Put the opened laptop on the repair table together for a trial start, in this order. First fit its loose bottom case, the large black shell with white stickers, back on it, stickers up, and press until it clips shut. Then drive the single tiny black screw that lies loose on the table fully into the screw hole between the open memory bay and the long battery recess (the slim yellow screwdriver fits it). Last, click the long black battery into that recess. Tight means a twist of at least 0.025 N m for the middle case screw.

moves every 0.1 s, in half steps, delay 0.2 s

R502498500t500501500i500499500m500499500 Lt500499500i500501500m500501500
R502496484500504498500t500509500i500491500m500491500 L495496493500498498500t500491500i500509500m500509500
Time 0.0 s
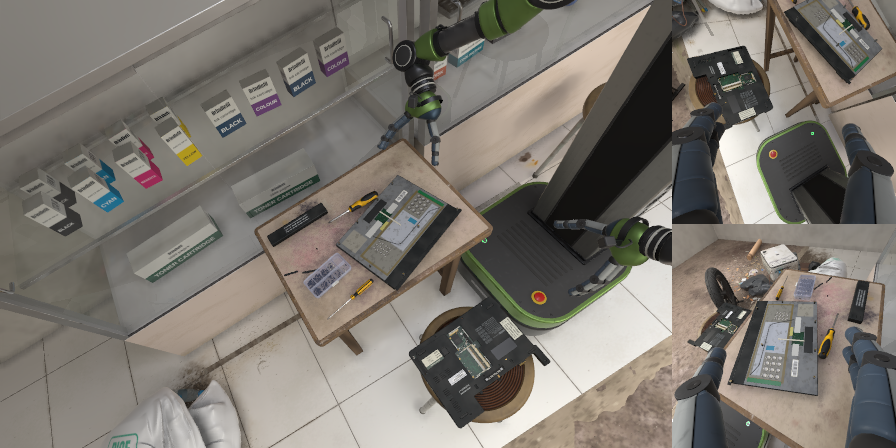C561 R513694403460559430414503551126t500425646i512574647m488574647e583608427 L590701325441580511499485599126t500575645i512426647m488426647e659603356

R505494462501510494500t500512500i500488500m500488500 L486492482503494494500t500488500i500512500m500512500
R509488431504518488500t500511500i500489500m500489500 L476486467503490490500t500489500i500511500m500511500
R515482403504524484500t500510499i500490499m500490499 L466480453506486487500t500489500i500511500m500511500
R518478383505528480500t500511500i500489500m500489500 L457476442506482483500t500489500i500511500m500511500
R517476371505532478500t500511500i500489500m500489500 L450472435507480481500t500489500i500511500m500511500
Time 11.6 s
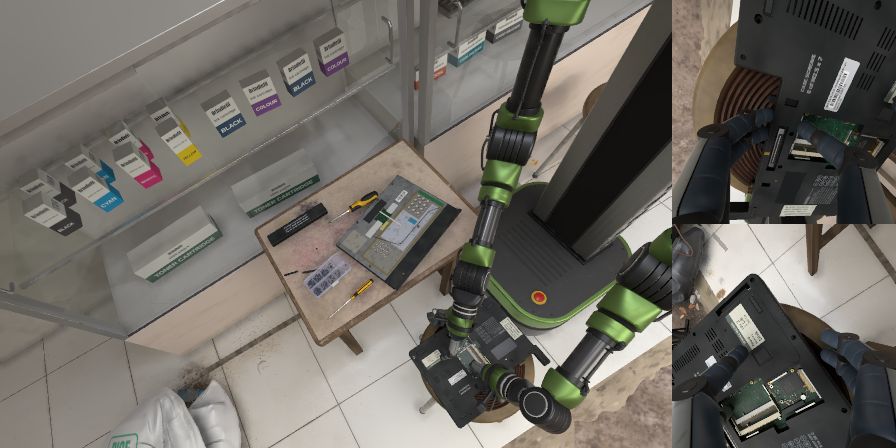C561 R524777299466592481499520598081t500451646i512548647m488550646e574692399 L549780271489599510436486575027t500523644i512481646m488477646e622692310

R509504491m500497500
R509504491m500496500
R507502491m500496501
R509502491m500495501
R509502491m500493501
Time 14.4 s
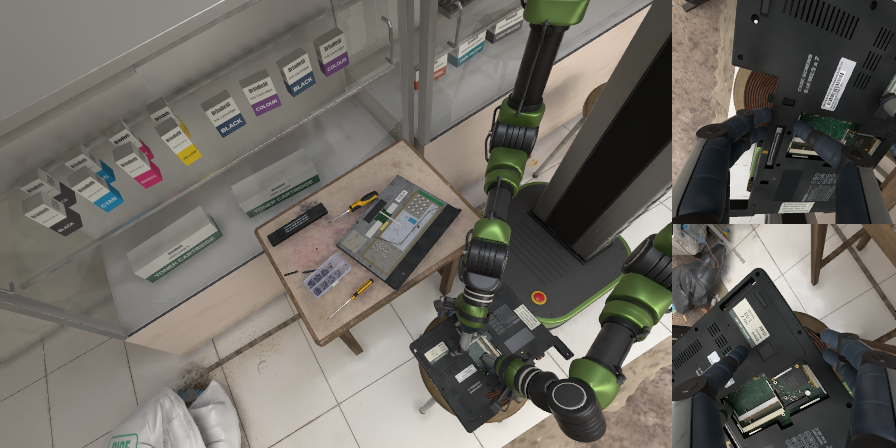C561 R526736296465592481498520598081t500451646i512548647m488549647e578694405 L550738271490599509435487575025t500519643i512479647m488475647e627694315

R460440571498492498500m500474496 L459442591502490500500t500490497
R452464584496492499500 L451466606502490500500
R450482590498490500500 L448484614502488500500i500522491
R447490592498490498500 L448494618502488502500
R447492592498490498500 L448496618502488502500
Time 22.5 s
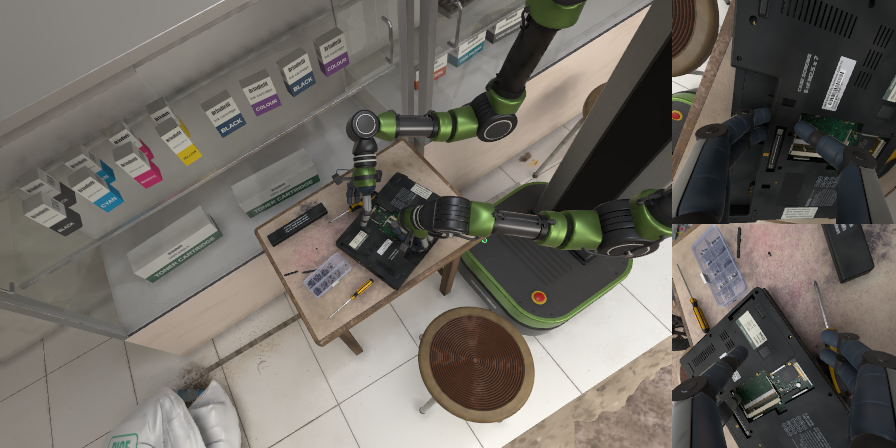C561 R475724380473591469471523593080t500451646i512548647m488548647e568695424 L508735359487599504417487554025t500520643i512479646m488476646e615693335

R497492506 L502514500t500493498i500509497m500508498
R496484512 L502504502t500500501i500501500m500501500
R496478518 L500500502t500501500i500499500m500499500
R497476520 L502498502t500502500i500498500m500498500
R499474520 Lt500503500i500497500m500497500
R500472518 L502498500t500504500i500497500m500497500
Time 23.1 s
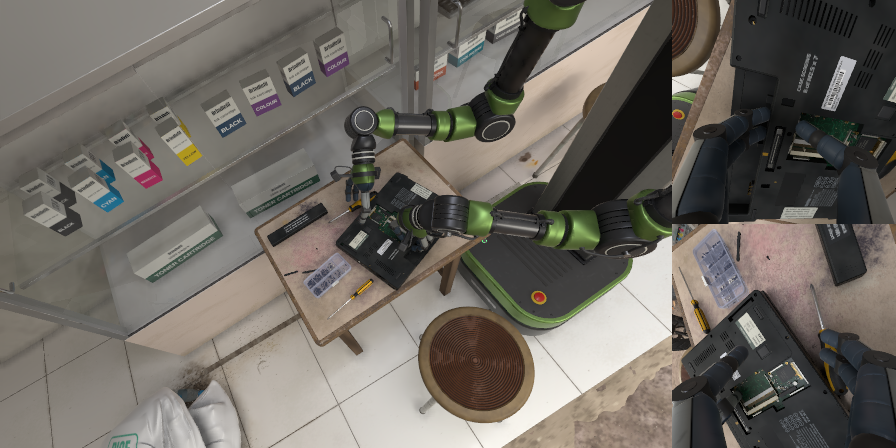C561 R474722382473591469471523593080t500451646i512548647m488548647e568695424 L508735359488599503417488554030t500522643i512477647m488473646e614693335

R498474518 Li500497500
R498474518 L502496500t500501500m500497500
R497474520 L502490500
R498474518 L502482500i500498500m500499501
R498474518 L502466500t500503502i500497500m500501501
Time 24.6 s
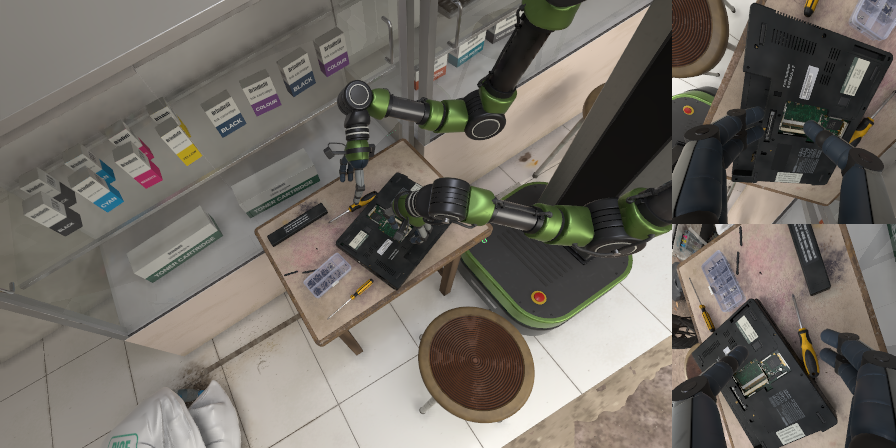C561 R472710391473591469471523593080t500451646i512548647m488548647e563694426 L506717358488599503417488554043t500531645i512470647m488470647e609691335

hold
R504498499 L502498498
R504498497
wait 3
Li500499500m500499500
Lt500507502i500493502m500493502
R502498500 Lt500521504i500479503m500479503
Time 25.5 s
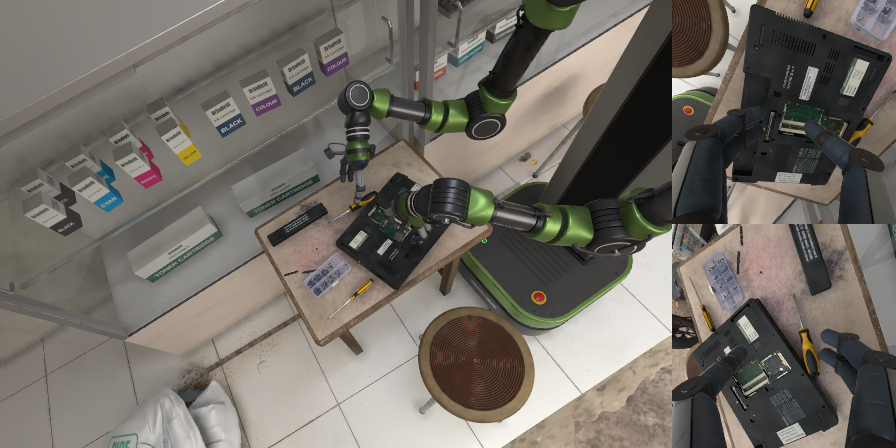C561 R473710391473591469471523593080t500451646i512548647m488548647e563694426 L506717358488599503417488554043t500531645i512470647m488470647e609691335

Lt500534502i500470502m500470502
Lt500534499i500464498m500464498
Lt500524497i500474497m500473497
Lt500513497i500485497
hold
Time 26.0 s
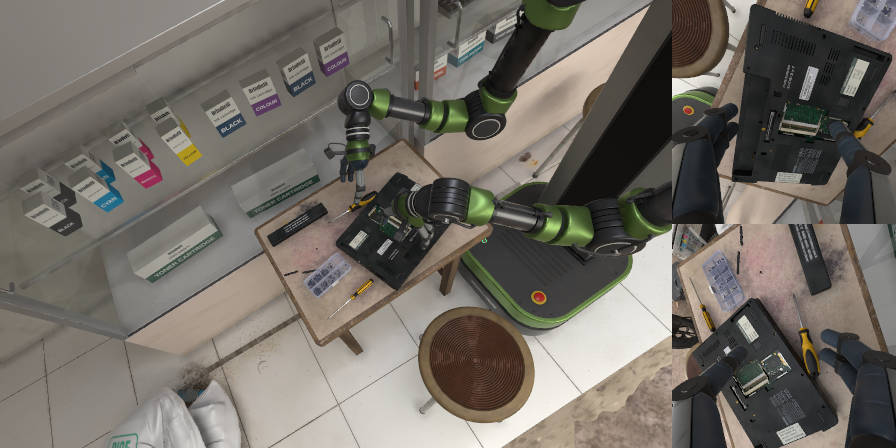C561 R473710391473591469471523593080t500451646i512548647m488548647e563694426 L506717358488599503417488554121t500569647i512432648m488431648e609691335

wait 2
Rt500496501i500504501m500504501
Rt500488501i500512501m500513501
Rt500483501i500517501m500517501
Rt500479499i500518500m500517500
Ri500516498m500515498
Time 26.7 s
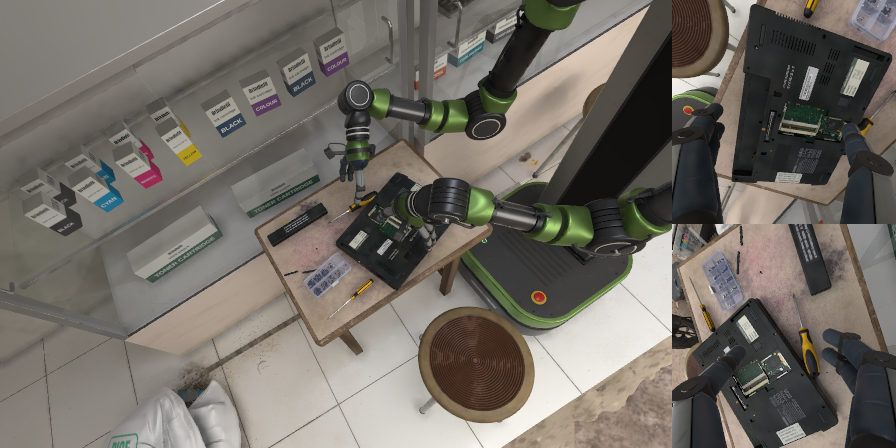C561 R473710391473591469471523593089t500446646i512552648m488552648e563694426 L506717358488599503417488554126t500575646i512427647m488425647e609691335

hold
hold
Rt500499500
R503496496498502500500t500504500i500496500m500496500 L501500496t500496500i500504500m500505500
R508482487492502501500t500512500i500488500m500488500 L490500487500504500500t500488500i500512500m500513500
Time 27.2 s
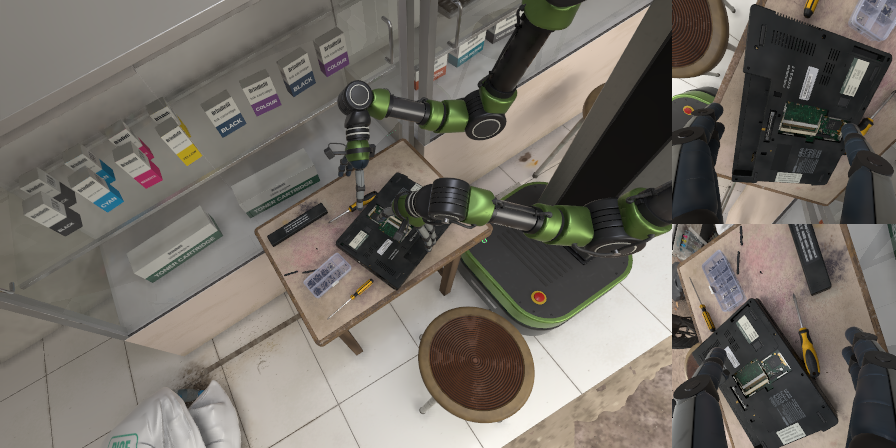C561 R473710391473591469471523593126t500425645i512574647m488573646e563694426 L506717358488599503417488554126t500575646i512427647m488425647e609691335

R513464476484504502500t500512500i500488500m500488500 L475502474498508498500
R521442461475506505500t500511500i500489500m500489500 L457504460499512496500t500489499i500510499m500510499
R527424447467508506500t500511500i500489500m500489500 L442506448497516494500t500489499i500510499m500510499
R533414438461508507500t500511500i500489500m500488500 L432506438497518494500t500489500i500511500m500511500
R535408432457508506500t500511500i500489500m500489500 L426506434497520494500t500488500i500512500m500512500
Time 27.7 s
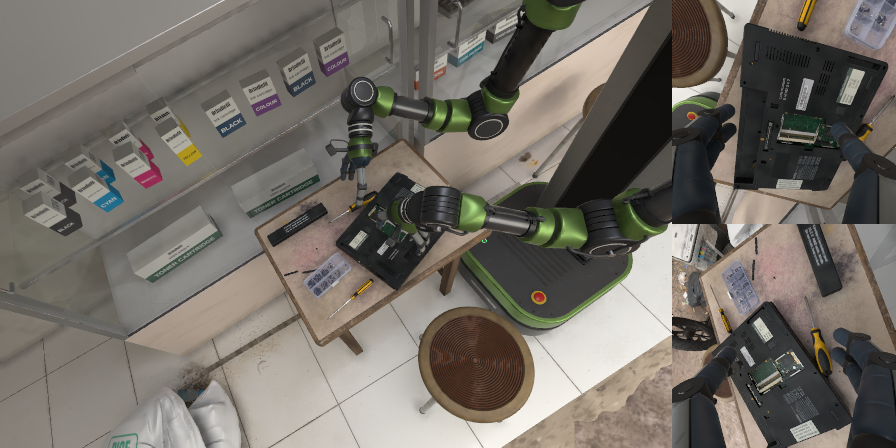C561 R475704386471587461473532591103t500439646i512560647m488559647e565694426 L501718353490599503419490558103t500561646i512440647m488440647e605689335

R536404430455508508500t500511500i500489500m500489500 L423506429497522494500t500487497i500513497m500512498
R536404430455510508500t500511500i500488500m500488500 L423506429497522494500t500488493i500512493m500512494
R535406434455510508500t500511500i500488500m500488500 L426506432497520494500t500487487i500513487m500513488
R535412436457508506500t500511500i500488500m500488500 L434506439497518494500t500488487i500512487m500512486
R532420442461508505500t500512500i500488500m500488500 L443504446497516496500t500489491i500511491m500511490
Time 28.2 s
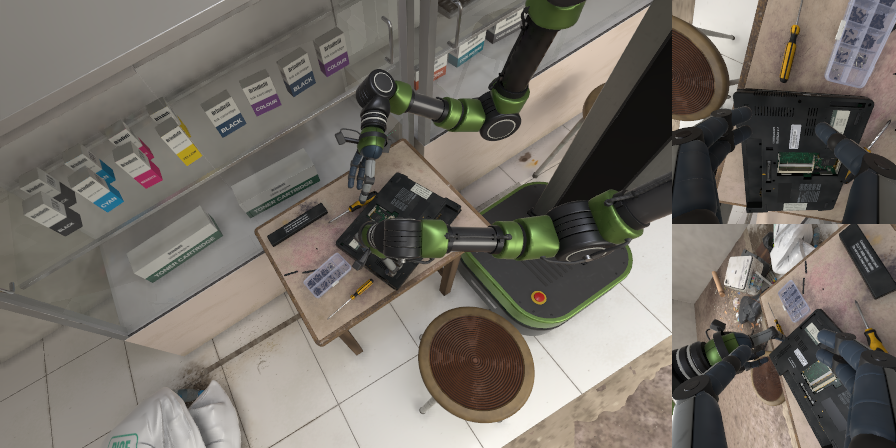C561 R481683371463569437477558578065t500458646i512541647m488540647e574696425 L484720338496600502429496570060t500539639i512462640m488462641e584677329

R527430449467506506500t500512500i500488500m500488500 L452504455499514496500t500489496i500510496m500510495
R521444461473506504500t500503499i500498499m500498499 L461502462498512498500t500500499i500499499m500499500
R518458470479504503500t500510497i500492498m500492498 L469500472498510498500t500492497i500506498m500506498
R513472482t500503500i500498500m500498500 L482500481t500497499i500502499m500502499
R508486489t500510498i500492499m500492499 L493498491t500491496i500507498m500507497
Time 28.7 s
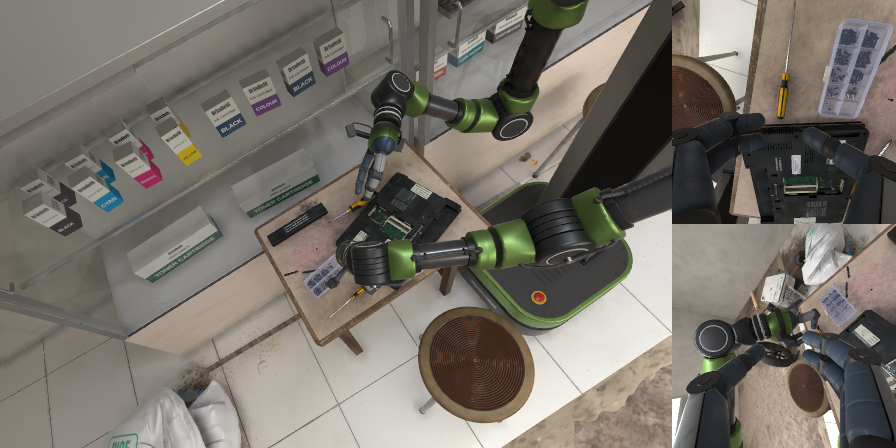C561 R486670361458553426478573565042t500470646i512529646m488528646e579697425 L474722330500600500436500577039t500528630i512472631m488472631e573666325

R504494497498500502500t500500501i500499501m500499501 Lt500500501i500502501m500502501
R502498498t500505499i500496499m500496499 Lt500497499i500503499m500503499
Rt500498501i500501501m500502501 Lt500502502i500500501m500500501
Rt500498501
Rm500502501 Lt500502501i500499501
L502500500
R502508500e498512500 L502508500e498510500
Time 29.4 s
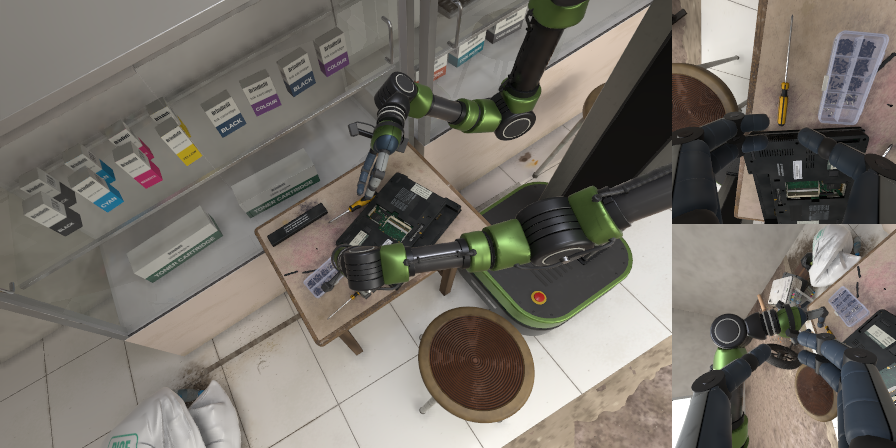C561 R487668359457550425478575562031t500476645i512524647m488524647e580697425 L472722328500600500437500578029t500523629i512477630m488477630e570662323

R502524500e498526500 L502524500e498526500
R502540500e498542500 L502540500e498542500
R502546498e498548500 L502546500e498546500
R502538498e498542500 L502538498e498540500
R502522498 L502522498
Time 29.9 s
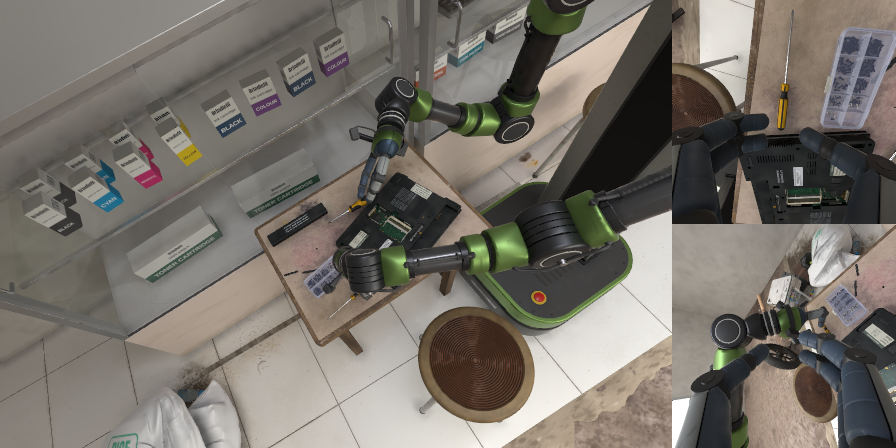C561 R487673359457550425478575562032t500475646i512524647m488524647e580702425 L472727328500600500437500578030t500524629i512477631m488477630e570667323

hold
R504502501
hold
hold
L502498500
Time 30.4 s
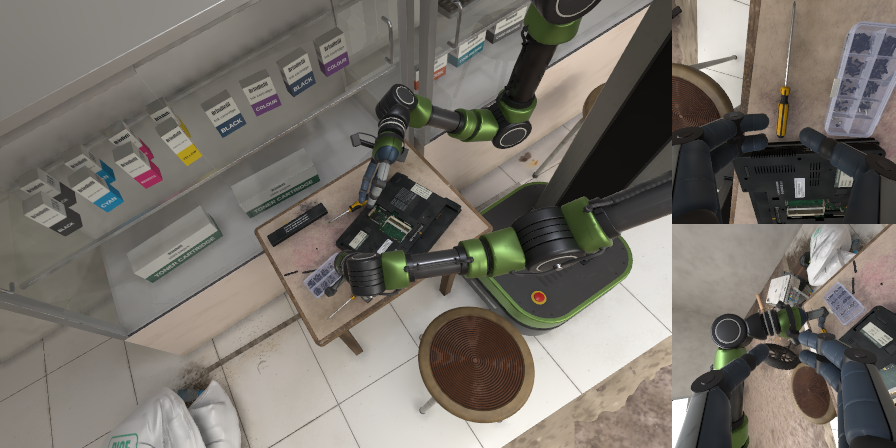C561 R487676359457550424478575562032t500475646i512524647m488524647e580705425 L472730328500600500437500578030t500524629i512477631m488477630e570671323

hold
L504510501500496500500
L504532501500492500500
L506552501500490500500
L506562501500490502500
L504558501500492502500
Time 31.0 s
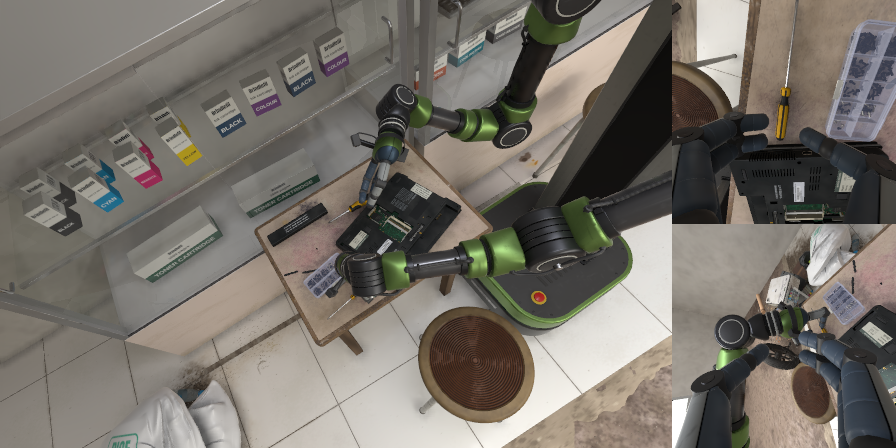C561 R487676359457550425478575562032t500475646i512524647m488524647e580705425 L473734328501600500435501576030t500524629i512477631m488477630e570671323

L504546499
L502530498
hold
hold
hold
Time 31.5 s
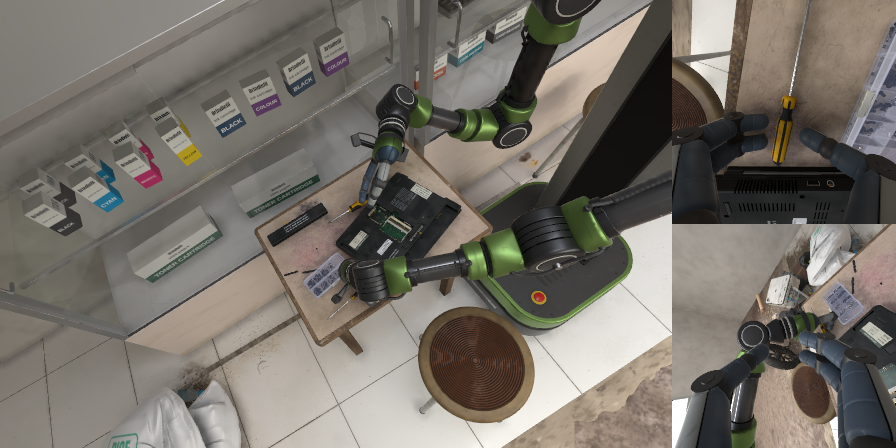C561 R487676359457550425478575562032t500475646i512524647m488524647e580705425 L473743328500600500432500573029t500524629i512477631m488477630e570671324

hold
Lt500496501i500505500m500505500
hold
Lt500496500i500505500m500505500
Lt500495500i500505500m500505500
Lt500495500i500505500m500505500
Li500505500m500505500
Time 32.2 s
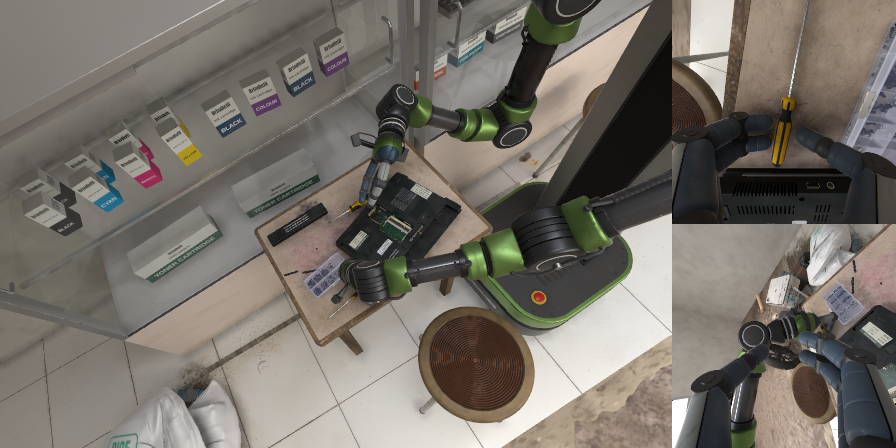C561 R487676359457550425478575562032t500475646i512524647m488524647e580705425 L473743328500600500432500573021t500520629i512482631m488482630e569670324

Lt500496501i500505500m500505500
Lt500500501i500505500m500502500
Lt500499499i500501499m500501499
Lt500495496i500503497m500504497
L504500501t500491494i500506496m500507496
